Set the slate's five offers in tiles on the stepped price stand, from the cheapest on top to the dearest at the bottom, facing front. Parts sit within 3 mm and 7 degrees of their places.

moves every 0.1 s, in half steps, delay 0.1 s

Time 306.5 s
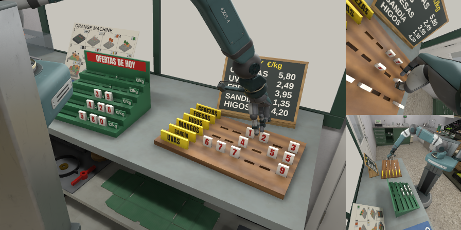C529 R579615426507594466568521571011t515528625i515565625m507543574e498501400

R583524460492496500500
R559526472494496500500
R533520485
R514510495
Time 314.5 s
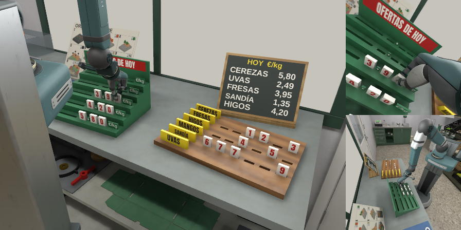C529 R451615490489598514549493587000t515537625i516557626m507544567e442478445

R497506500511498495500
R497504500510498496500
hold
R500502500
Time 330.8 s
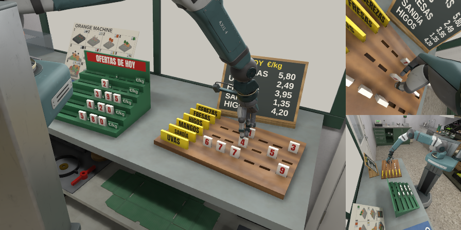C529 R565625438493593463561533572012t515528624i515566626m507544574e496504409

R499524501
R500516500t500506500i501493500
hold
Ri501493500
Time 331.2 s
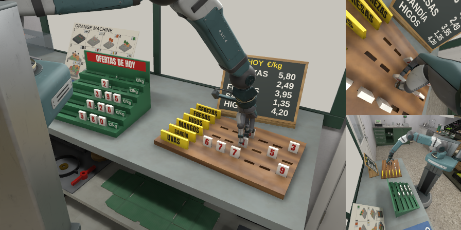C529 R565630439493593463561533572008t515530624i516563626m507544574e496509410

Rt500505500i501493500
Rt500504500i500494500
Rt500501500i500497499
Rt500504498i500494497m500500499
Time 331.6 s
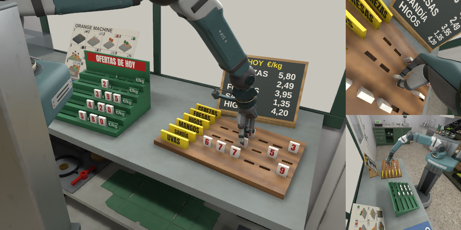C529 R565630439493593463561533572002t515534625i516557627m507544574e496509410

R499502499t500505498i501493497m500500497
R497500500t500507498i501492498
R493496504m500500497
R487492507500498500500m500500497
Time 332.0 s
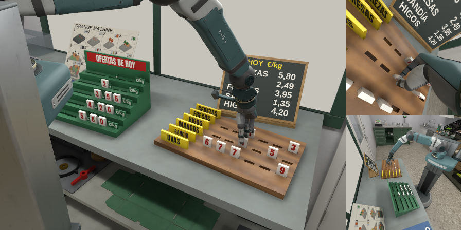C529 R565630439493593463561533572000t515535624i516557626m507544572e496509410

R487492507m500500497
R490494507500498500500
R491490505t500505499m500500497
R493482504
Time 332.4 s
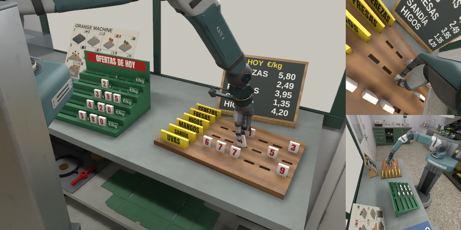C529 R562628440494593463560533573000t515535624i516557626m507544569e496506411

R491472505500498500500
R486464508
R467452517503500500500
R444442528504500499500
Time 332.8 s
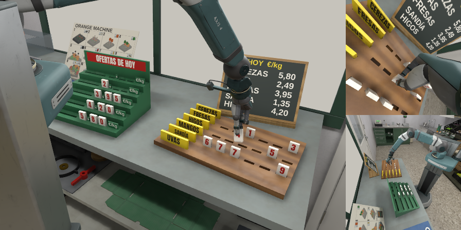C529 R560622442494593464560532573000t515535624i516556626m507544566e494501411

R420442540507500496500
R405446548510502496500
R395454552510502499500
R392460555511500500500
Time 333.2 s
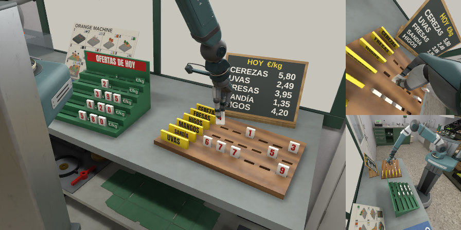C529 R539609453497596471561525575000t515535624i516555626m507544566e482480416

R391466556513498499500
R390470555513498499500
R388474556513498502500
R387476558513496502500
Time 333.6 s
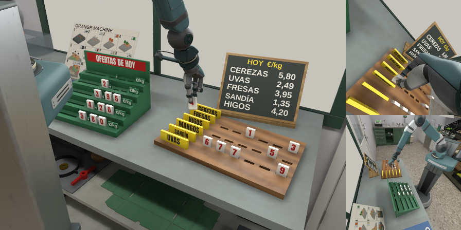C529 R519603463498598479560518578000t515535624i516555626m507544566e472471419

R388480559516494502500
R385482559516494502500
R385484559515494505500
R385484559514494506500
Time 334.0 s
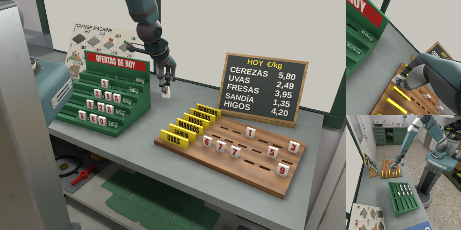C529 R495598475498599490557510582000t515535624i516555626m507544566e460465424

R385488559514492506500
R387492560515492508500
R385496562515492508500
R387500560514490509500
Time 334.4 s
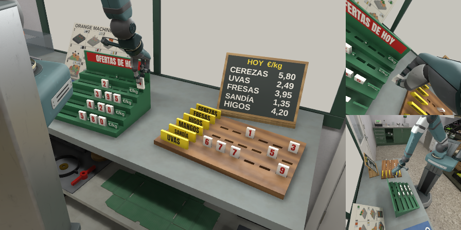C529 R471596488494600500552503586000t515535624i516555626m507544566e448462429

R395506558514492509500
R409512553512494510500
R432520542510496507500
R457526527505496506500
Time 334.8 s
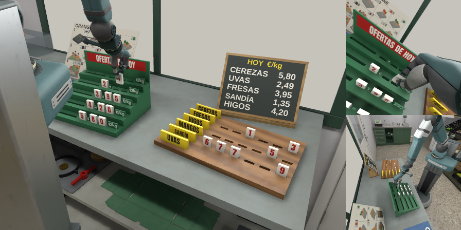C529 R451597500487599509547498588000t515535624i516555626m507544566e438465436

R480516514
R493504504
hold
R500500500
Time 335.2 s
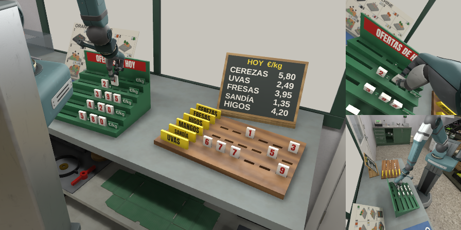C529 R447600503486598511546497589000t515535624i516555626m507544566e436468439

R501504501
R504514507500504503500
R504522513500506506500
R503522511498504504500
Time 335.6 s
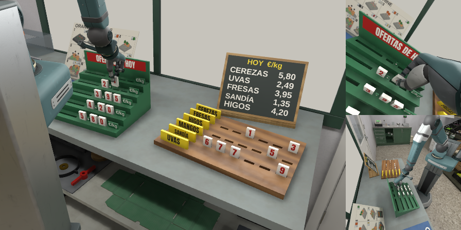C529 R447602504485598511547498588000t515535624i516555626m507544566e436469440

R501520504
R501516501
R500514500501500499500
R499512501507500499500
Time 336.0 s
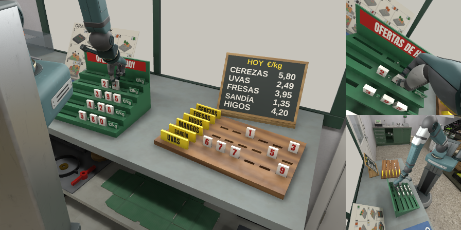C529 R447606505483598510549499587000t515535624i516555626m507544566e437473443

R499512501511500497500
R499512501514498495500
R499510501516498493500
hold
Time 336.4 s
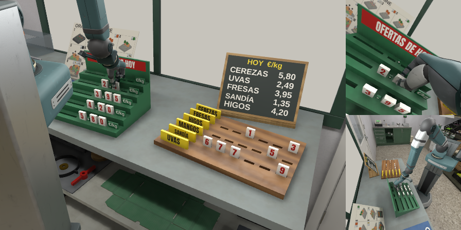C529 R447609506486597519547490587000t515535624i516555626m507544566e437476445

R499502499504500499500
hold
hold
Rt500504499i501495499
R499500499t500501500i500498500
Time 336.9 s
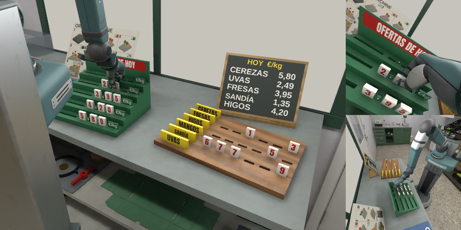C529 R447609506487597522547487587000t515535624i516555626m507544566e438478446

Rt500499500i500501500
R500498500t500497500i500503499
R501486499t500495500i499505500
R502472496t500494500i499509499m500500502
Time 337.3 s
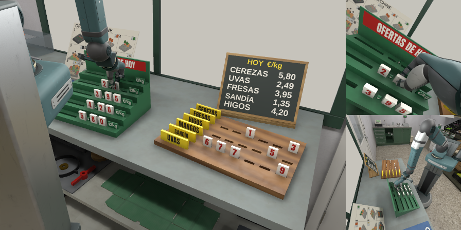C529 R447609506487597522547487587002t515533625i516557626m507544566e437477446

R512472489499500499500t500497500i499506500m500501504
R525478479494502497500t500498500i500505500
R545486466492504494500t500498500i500504500m500501503
R565490455490506493500
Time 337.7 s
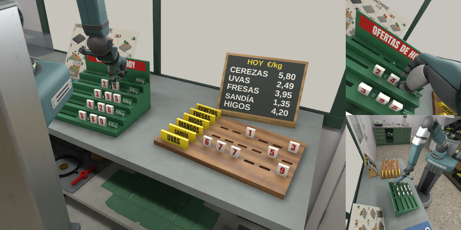C529 R450603502489597520548488587011t515529625i515564626m507545570e438472442

R582494441489508491500m499500502
R594496433486510491500
R598498429483510491500
R601500429483510491500m500499501
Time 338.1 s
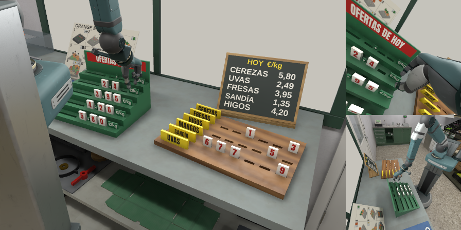C529 R468602489496599511553493585013t515527625i515567626m506545572e446468436

R602502428485510492500
R602504428483510494500m500499501
R602504428483510494500m500499501
R604504429485510495500
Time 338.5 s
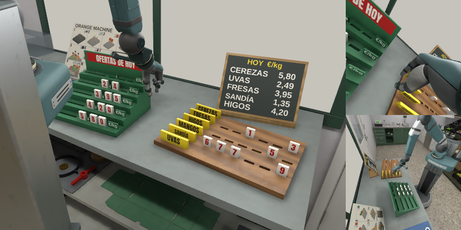C529 R489603473501600499559500581013t515527625i515567626m506544573e457466428

R605506428483510497500m500500501
R604508427483510500500
R604506427484508498500
R604506427484506498500
